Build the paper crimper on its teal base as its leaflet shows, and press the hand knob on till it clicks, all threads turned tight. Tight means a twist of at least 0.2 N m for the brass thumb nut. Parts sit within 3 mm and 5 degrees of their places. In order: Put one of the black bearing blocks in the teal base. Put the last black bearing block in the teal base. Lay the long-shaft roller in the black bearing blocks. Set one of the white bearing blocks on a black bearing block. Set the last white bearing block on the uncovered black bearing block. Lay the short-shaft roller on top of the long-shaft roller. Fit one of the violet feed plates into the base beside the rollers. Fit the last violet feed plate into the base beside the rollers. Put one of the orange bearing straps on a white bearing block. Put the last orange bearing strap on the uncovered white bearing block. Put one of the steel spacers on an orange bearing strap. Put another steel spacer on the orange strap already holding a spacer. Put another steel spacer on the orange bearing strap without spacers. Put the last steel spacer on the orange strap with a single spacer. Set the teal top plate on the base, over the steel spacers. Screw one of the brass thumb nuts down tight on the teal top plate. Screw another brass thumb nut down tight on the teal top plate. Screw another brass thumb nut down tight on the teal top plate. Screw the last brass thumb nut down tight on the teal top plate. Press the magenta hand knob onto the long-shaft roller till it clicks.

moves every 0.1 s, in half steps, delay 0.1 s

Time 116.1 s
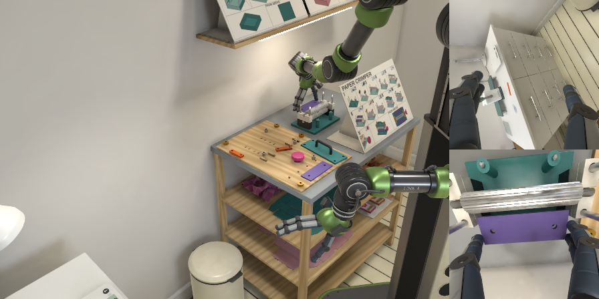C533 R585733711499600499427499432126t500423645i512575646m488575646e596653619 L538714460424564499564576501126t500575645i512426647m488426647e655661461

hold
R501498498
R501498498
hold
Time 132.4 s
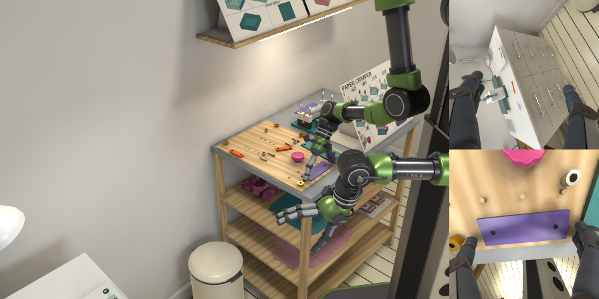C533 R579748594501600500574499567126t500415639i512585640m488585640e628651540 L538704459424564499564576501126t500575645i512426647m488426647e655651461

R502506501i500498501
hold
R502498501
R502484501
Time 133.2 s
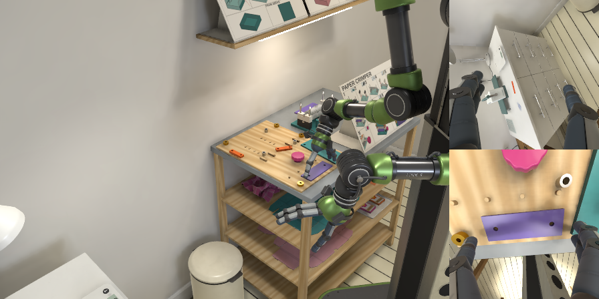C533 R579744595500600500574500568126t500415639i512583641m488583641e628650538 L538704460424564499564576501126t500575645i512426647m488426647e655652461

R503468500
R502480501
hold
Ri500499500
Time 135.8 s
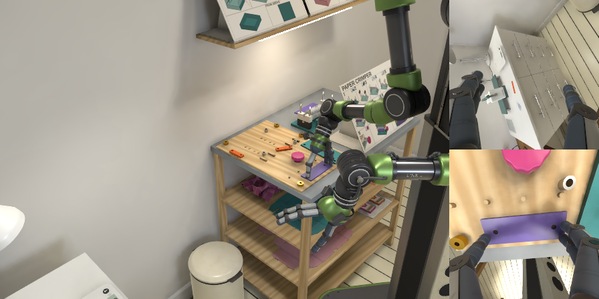C533 R578746595500600500574500568114t500434645i512566646m488565646e628651540 L538704459424564499564576501126t500575645i512426647m488426647e655651461

hold
hold
R500500497
R498500496
R495500493
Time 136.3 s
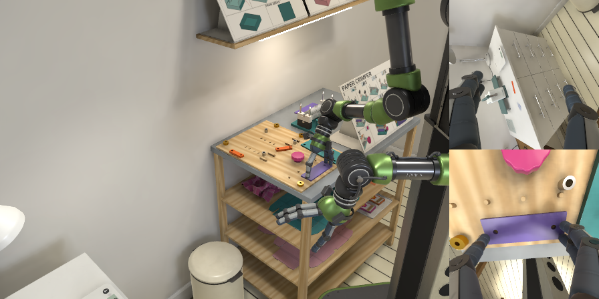C533 R578746595500600500574500568114t500433645i512565646m488565646e628651540 L538704459424564499564576501126t500575645i512426647m488426647e655651461

R494498495
hold
hold
R500500500
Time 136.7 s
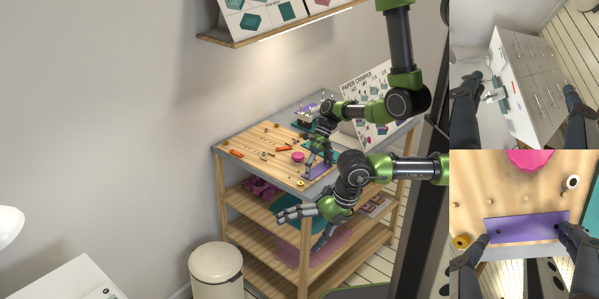C533 R577746594500600500574500568114t500434645i512565646m488565646e629651540 L538704459424564499564576501126t500575645i512426647m488426647e655651461

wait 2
R500502500
R500504500
R500506500
hold
R498506499
R497504497m500500501
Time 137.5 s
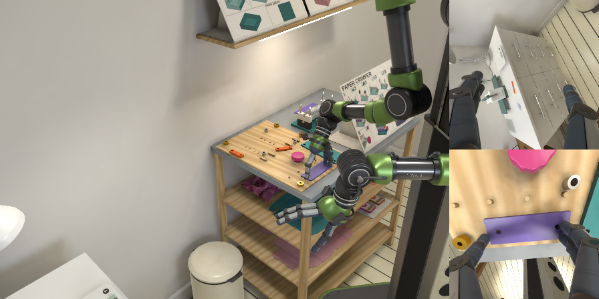C533 R577746594500600501574499568115t500433645i512565646m488565646e629651540 L538704459424564499564576501126t500575645i512426647m488426647e655651461

R495504496i500499501
R495504493
R494504492m500498501
R492504491i500497501m500496501
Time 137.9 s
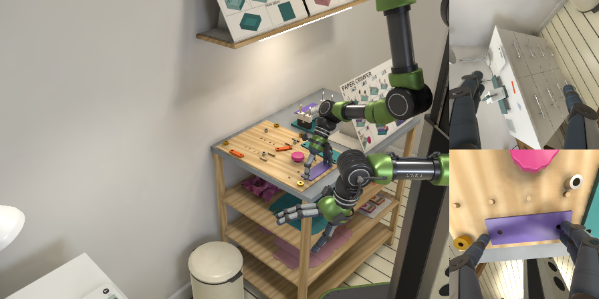C533 R576746594501600501574499568117t500433645i512567646m488568646e630651541 L538704459424564499564576501126t500575645i512426647m488426647e655651461

Ri500496501m500495501
Ri500495501
Rm500494501
Ri500495501
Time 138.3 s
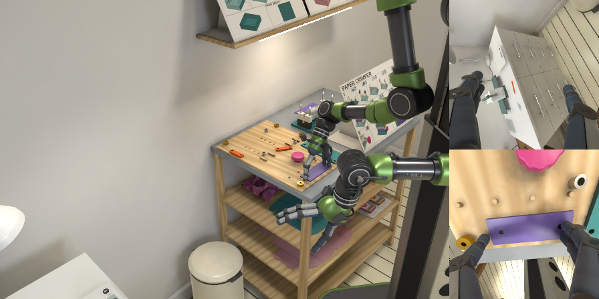C533 R575746593501600501574499568116t500433645i512567646m488567646e631650541 L538704459424564499564576501126t500575645i512426647m488426647e655651461

hold
Ri500495501m500495501
hold
R498500499t500492500i500504502m500504502
R498496499t500484496i500515497m500514497
R501492498t500483494i500521493m500520493
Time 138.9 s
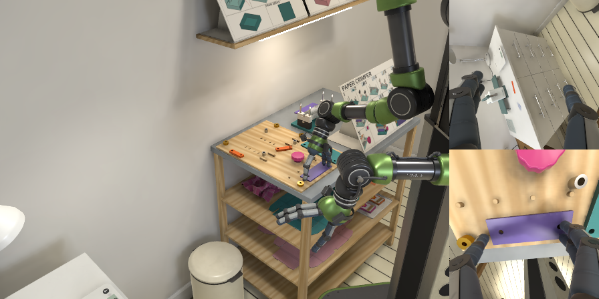C533 R575746593501600501574499568121t500429645i512568647m488568647e631650541 L538704459424564499564576501126t500575645i512426647m488426647e655651461

R504488501496498502500t500489495i500518492m500518492
R507488501496498502500i500508496m500508496
R509488502i500501499
R509488502499500502500m500498501
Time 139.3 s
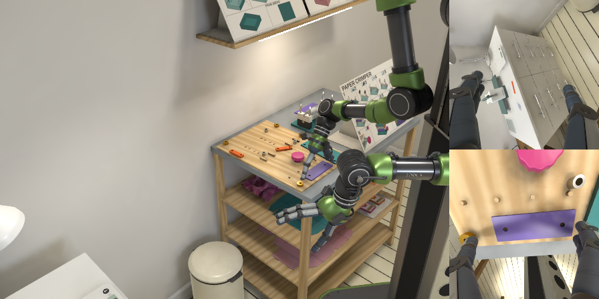C533 R576744593500600499573501568126t500415640i512586640m488585640e630650540 L538704459424564499564576501126t500575645i512426647m488426647e655651461

R509488502
R507490501i500499500m500499500
R506492502
R504494501
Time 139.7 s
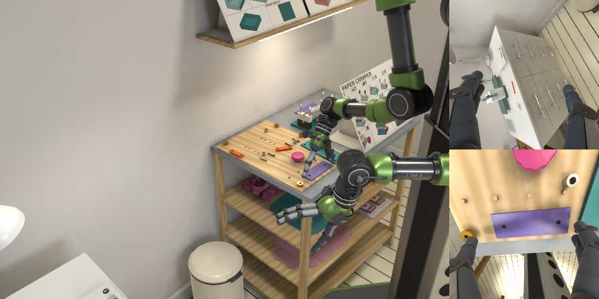C533 R577743593499600499573501568126t500415640i512584641m488584641e630650539 L538704459424564499564576501126t500575645i512426647m488426647e655651461

hold
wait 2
R499502502501500498500t500505503i500497502m500497502
R496506505i500491506m500490506
R495510506t500505503i500494504
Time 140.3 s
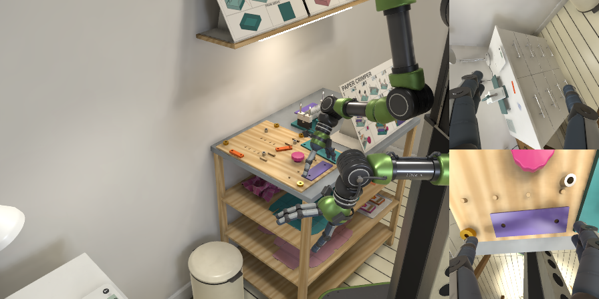C533 R577742593499600499573501568126t500416640i512583641m488583641e630650538 L538704459424564499564576501126t500575645i512426647m488426647e655651461

R493512508t500505503i500495503m500496503
R493514508t500504503i500496502m500497502
R493514508t500501500i500497501m500499500
R495514506t500505502i500494503m500494502
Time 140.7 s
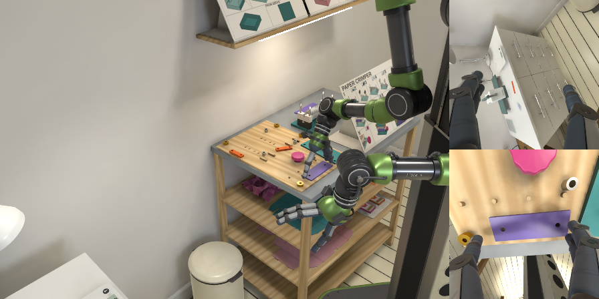C533 R576744594500600499573500568126t500422644i512576645m488576646e629650540 L538704459424564499564576501126t500575645i512426647m488426647e655651461

R497514503t500502501i500499501m500499501
hold
Ri500501499
R500504497m500501500
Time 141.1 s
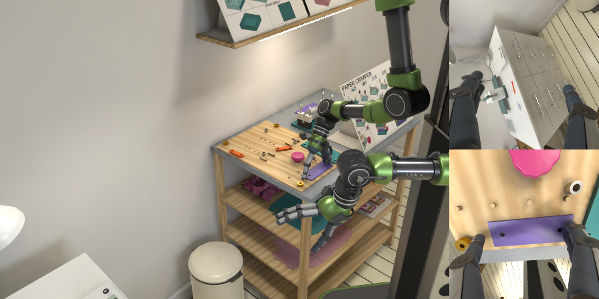C533 R575746595500600500573500568126t500425646i512574647m488574647e629651542 L538704459424564499564576501126t500575645i512426647m488426647e655651461

R498504496
R495502493m500499499
R492502491
R491502489i500498501
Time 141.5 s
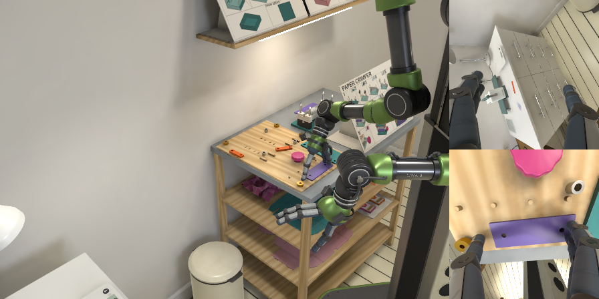C533 R575746594500600500573500568126t500425646i512576646m488576646e629651542 L538704459424564499564576501126t500575645i512426647m488426647e655651461

R492500491i500498501
R494498495m500498501
R497494497i500497502
R498488499m500498502
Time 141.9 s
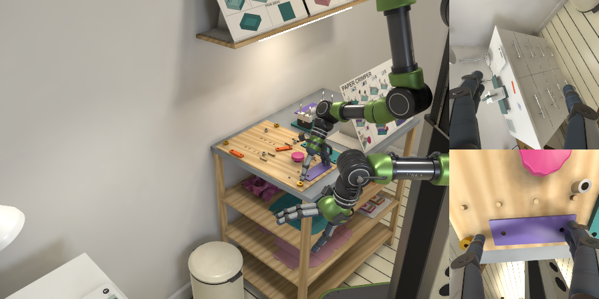C533 R574746593500600500573500568126t500425646i512576646m488575645e631651543 L538704459424564499564576501126t500575645i512426647m488426647e655651461

R501482498i500497501m500499501
R507482501i500499500
R516484503i500501499
R521488503m500501500
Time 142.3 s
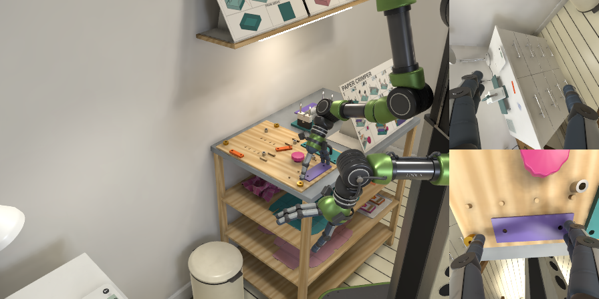C533 R574744593500600500573500568126t500425646i512572647m488573647e631651542 L538704459424564499564576501126t500575645i512426647m488426647e655651461

R524492502
R517496502
hold
hold
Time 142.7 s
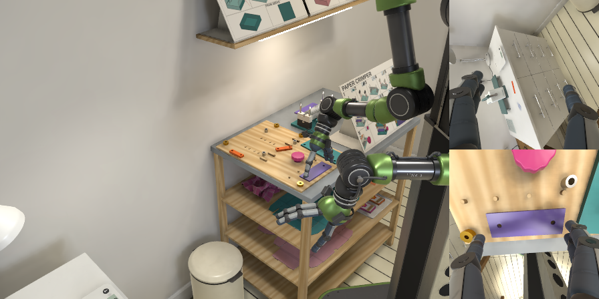C533 R577742593500600500573501568126t500425646i512574646m488575647e630650538 L538704459424564499564576501126t500575645i512426647m488426647e655651461

hold
R502502501501504498500t500496498i500504498m500503498
R500506503501506498500t500491495i500509495m500508495
R500514503t500492495m500508495
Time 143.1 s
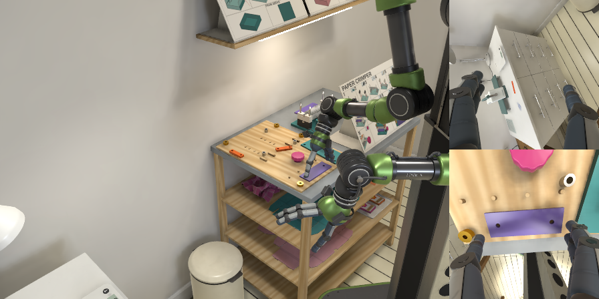C533 R577742593500600500573500568126t500424645i512575646m488575647e630650538 L538704459424564499564576501126t500575645i512426647m488426647e655651461

R500522503
R500530500
R500532500
R500524500
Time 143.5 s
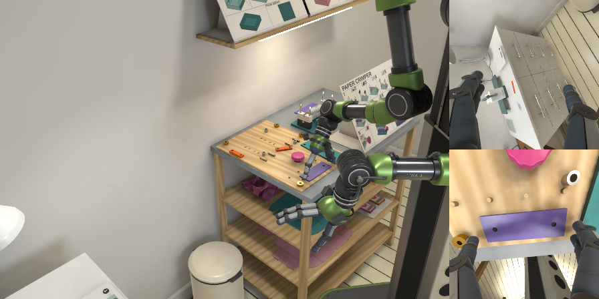C533 R577746593501600500575500566126t500416641i512583642m488583642e629650539 L538704459424564499564576501126t500575645i512426647m488426647e655651461

hold
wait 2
Rt500504503i500495503m500495503
Rt500505503m500494503
Rt500506503i500494503m500494503
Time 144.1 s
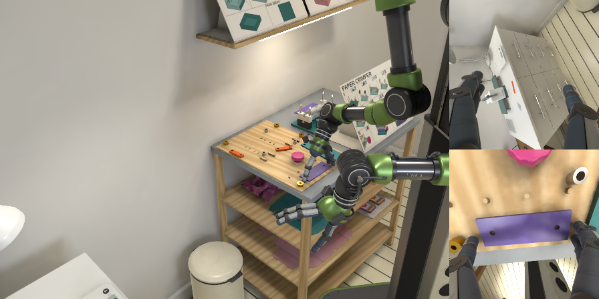C533 R577749593500600500575500566126t500416640i512583641m488583642e629651541 L538704459424564499564576501126t500575645i512426647m488426647e655651461

Rt500507504i500494503m500494503
Ri500494503
Rt500506503m500495503
Rt500509502i500495502m500495502
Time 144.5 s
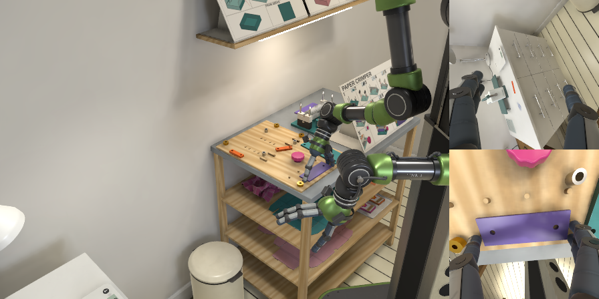C533 R577748593500600500575500566126t500420643i512578644m488578644e629651540 L538704459424564499564576501126t500575645i512426647m488426647e655651461

Rt500509502i500494502m500494502
Rt500505502m500493502
Rt500502502i500495503
Rt500506504i500492504m500491504
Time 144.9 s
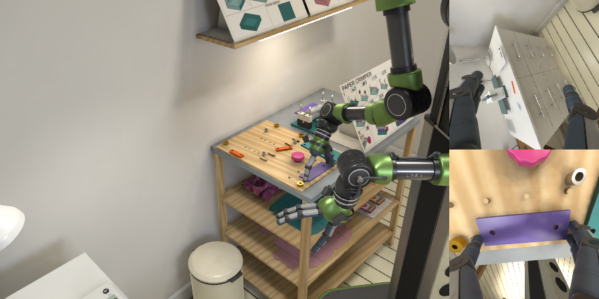C533 R577748594500600500575500566126t500422643i512577645m488577645e629651540 L538704459424564499564576501126t500575645i512426647m488426647e655651461

Rt500511504i500490504m500490504
R500504500t500511504m500490504
R500494500
R500480503
R495464515500502497500
